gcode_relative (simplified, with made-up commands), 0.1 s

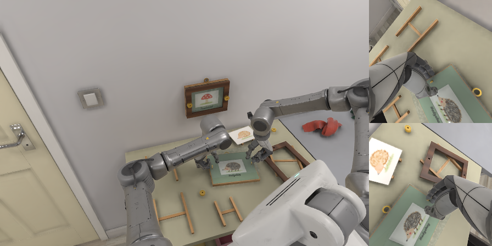R 582 -248 65, 9 49 -87, -15 -85 -50, 18, tips 16 37 133, 26 74 136, 7 70 136, -11 47 60. L 619 -75 50, -9 -50 -86, -15 -85 50, 33, tips 15 -26 135, 26 -76 135, 7 -76 136, -11 -43 71. Base. Camera -47 205 898, 74 -18 -65, -27 -96 -4

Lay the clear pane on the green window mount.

T1 G91 G1 X-0.5 Y0.3 Z0.5 A0.0 B0.0 C0.0 S17.7
T2 G91 G1 X0.1 Y0.8 Z0.0 A0.0 B0.0 C0.0 S33.6
